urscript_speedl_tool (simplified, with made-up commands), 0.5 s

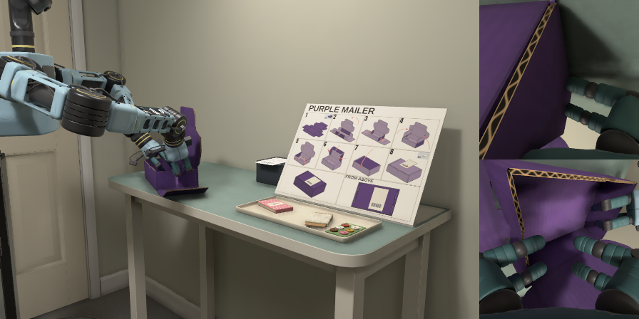R -202 261 1360, -4 72 69, -45 -63 63, 29, tips 20 -22 109, 19 23 109, -19 23 109, -19 -23 109. L -248 312 1508, 64 77 -7, -19 24 95, 14, tips 18 14 108, 19 -15 107, -19 -12 107, -19 14 107. Base. Camera 1126, 0 17 98, 100 0 0

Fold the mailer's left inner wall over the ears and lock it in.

right: speedl(in_tool([-0.001, 0.000, 0.001, 0.00, 0.00, 0.00]), a=5)
right: rq_move(182)
right: set_thumb([-0.002, -0.002, -0.003])
right: set_index([0.000, 0.000, 0.000])
right: set_middle([0.000, 0.000, 0.000])
right: set_ring([0.000, 0.002, 0.000])
left: speedl(in_tool([-0.015, -0.008, -0.038, -0.12, 0.39, -0.12]), a=5)
left: rq_move(180)
left: set_thumb([0.000, 0.018, 0.001])
left: set_index([0.000, -0.022, 0.005])
left: set_middle([0.000, -0.022, 0.004])
left: set_ring([0.000, 0.020, 0.003])
set_base([0.000, 0.000, 0.000])
